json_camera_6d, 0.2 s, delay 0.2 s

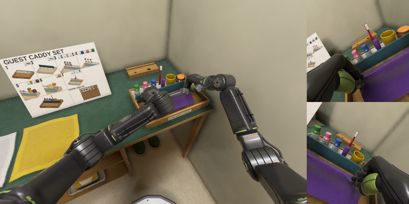R 174 -63 734, -23 49 84, -41 -83 38, 0, tips 14 37 125, 23 50 126, 3 50 125, -12 47 122, -27 49 109. L 5 -5 685, 1 43 91, 42 82 -39, 1, tips 15 -36 125, 21 -51 126, 5 -52 126, -13 -47 122, -28 -49 110. Base. Head 0 48. Camera 600, 0 -67 -75
{"right": {"position": [0.174, -0.063, 0.734], "rotation": [-0.884, 0.253, -0.393, -0.406, -0.832, 0.378], "gripper": 0.000, "thumb": [0.014, 0.037, 0.125], "index": [0.023, 0.050, 0.126], "middle": [0.003, 0.050, 0.125], "ring": [-0.012, 0.047, 0.122], "little": [-0.027, 0.049, 0.109]}, "left": {"position": [0.005, -0.005, 0.685], "rotation": [0.909, -0.383, 0.166, 0.417, 0.820, -0.392], "gripper": 0.001, "thumb": [0.015, -0.036, 0.125], "index": [0.021, -0.051, 0.126], "middle": [0.005, -0.052, 0.126], "ring": [-0.013, -0.047, 0.122], "little": [-0.028, -0.049, 0.110]}, "base": [0.000, 0.000, 0.000], "head": [-0.001, 0.839]}

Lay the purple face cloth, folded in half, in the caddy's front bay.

{"right": {"position": [0.166, -0.064, 0.759], "rotation": [-0.884, 0.255, -0.392, -0.405, -0.836, 0.371], "gripper": 0.000, "thumb": [0.018, 0.059, 0.116], "index": [0.019, 0.037, 0.121], "middle": [0.005, 0.045, 0.123], "ring": [-0.012, 0.047, 0.122], "little": [-0.027, 0.050, 0.109]}, "left": {"position": [-0.003, -0.007, 0.709], "rotation": [0.909, -0.384, 0.163, 0.417, 0.821, -0.391], "gripper": 0.000, "thumb": [0.017, -0.059, 0.117], "index": [0.020, -0.038, 0.120], "middle": [0.004, -0.046, 0.123], "ring": [-0.013, -0.046, 0.122], "little": [-0.028, -0.049, 0.110]}, "base": [0.000, 0.000, 0.000], "head": [0.000, 0.839]}
